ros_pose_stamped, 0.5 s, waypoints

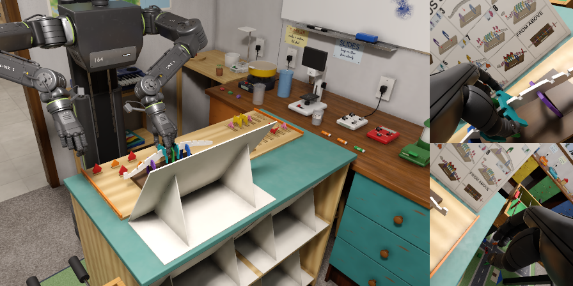R 518 -312 178, 0 0 -100, 100 1 0, 19, tips 13 24 105, 20 55 105, 5 55 105, -9 34 55, -19 34 49. L 572 -67 116, 0 0 -100, -100 -1 0, 32, tips 13 -8 105, 12 -69 105, 5 -37 56, -9 -35 50, -18 -34 45. Base. Camera 1406 -574 721, -65 57 -51, 64 77 4
right_pose: {position: {x: 0.5184, y: -0.3125, z: 0.1778}, orientation: {x: -0.705, y: -0.709, z: 0.002, w: 0.000}}
right_gripper: {position: 0.0189}
right_thumb: {thumb_x: 0.0128, thumb_y: 0.0238, thumb_z: 0.1049}
right_index: {index_x: 0.0198, index_y: 0.0551, index_z: 0.1052}
right_middle: {middle_x: 0.0048, middle_y: 0.0554, middle_z: 0.1052}
right_ring: {ring_x: -0.0086, ring_y: 0.0336, ring_z: 0.0553}
right_little: {little_x: -0.0185, little_y: 0.0336, little_z: 0.0493}
left_pose: {position: {x: 0.5719, y: -0.0671, z: 0.1164}, orientation: {x: -0.711, y: 0.703, z: -0.001, w: 0.000}}
left_gripper: {position: 0.0324}
left_thumb: {thumb_x: 0.0126, thumb_y: -0.0080, thumb_z: 0.1047}
left_index: {index_x: 0.0124, index_y: -0.0694, index_z: 0.1053}
left_middle: {middle_x: 0.0052, middle_y: -0.0366, middle_z: 0.0561}
left_ring: {ring_x: -0.0087, ring_y: -0.0349, ring_z: 0.0498}
left_little: {little_x: -0.0182, little_y: -0.0344, little_z: 0.0446}
base: {forward: 0.0000, left: 0.0000, turn_left: 0.000}

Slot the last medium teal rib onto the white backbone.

right_pose: {position: {x: 0.5186, y: -0.3124, z: 0.1772}, orientation: {x: -0.705, y: -0.709, z: 0.002, w: -0.001}}
right_gripper: {position: 0.0192}
right_thumb: {thumb_x: 0.0129, thumb_y: 0.0235, thumb_z: 0.1039}
right_index: {index_x: 0.0198, index_y: 0.0551, index_z: 0.1054}
right_ring: {ring_x: -0.0087, ring_y: 0.0340, ring_z: 0.0551}
right_little: {little_x: -0.0175, little_y: 0.0337, little_z: 0.0482}
left_pose: {position: {x: 0.5722, y: -0.0669, z: 0.1152}, orientation: {x: -0.707, y: 0.708, z: 0.003, w: -0.001}}
left_gripper: {position: 0.0185}
left_thumb: {thumb_x: 0.0121, thumb_y: -0.0127, thumb_z: 0.1047}
left_index: {index_x: 0.0134, index_y: -0.0640, index_z: 0.1050}
left_middle: {middle_x: 0.0052, middle_y: -0.0365, middle_z: 0.0564}
left_ring: {ring_x: -0.0084, ring_y: -0.0346, ring_z: 0.0501}
left_little: {little_x: -0.0177, little_y: -0.0340, little_z: 0.0448}
base: {forward: 0.0001, left: -0.0005, turn_left: 0.000}
